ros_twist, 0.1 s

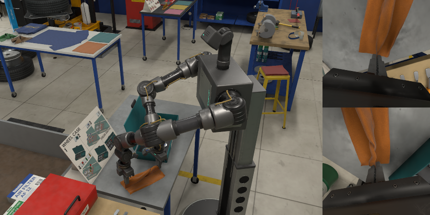R 386 6 887, 0 0 -100, 49 -87 0, 2. L 581 111 898, 0 0 -100, -48 87 0, 2. Base. Camera 530 1337 2168, -10 -83 -54, -99 13 -2

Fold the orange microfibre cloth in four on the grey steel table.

right_twist: {linear: {x: -0.016, y: 0.047, z: -0.016}, angular: {x: 0.00, y: 0.01, z: -0.04}}
right_gripper: {position: 0.003}
left_twist: {linear: {x: -0.012, y: 0.028, z: -0.027}, angular: {x: 0.00, y: 0.00, z: -0.04}}
left_gripper: {position: 0.003}
cmd_vel: {linear: {x: 0.000, y: 0.000}, angular: {z: 0.00}}
